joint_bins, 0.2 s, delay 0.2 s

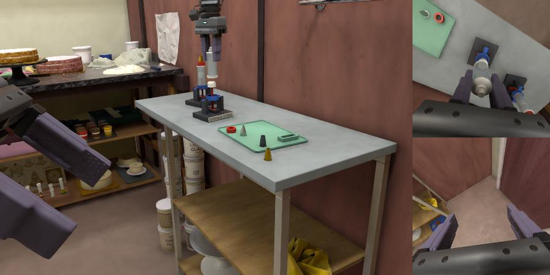R joints -42 86 -69 139 81 -21 -137, 168 -394 203, 72 -12 -68, -15 -99 2, 94. L joints 68 66 -82 83 -78 -7 141, 467 478 203, 0 0 -100, -57 82 0, 34. Torso joints 607. Base. Camera 227 -653 330, 17 93 -33, 98 -20 -4

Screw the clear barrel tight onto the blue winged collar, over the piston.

128 128 128 128 128 128 128 255 128 128 128 127 128 128 128 84 128 128 128 128
